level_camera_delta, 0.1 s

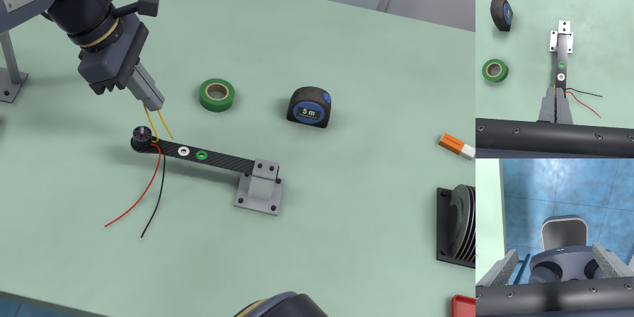R 51 482 69, 0 100 0, 0 0 -100, 110. L -49 668 586, 54 84 -11, -20 0 -98, 1. Camera 1638, 9 80 59, 99 -11 0

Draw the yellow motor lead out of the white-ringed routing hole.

R500500500500500500500 L499499498500500500499
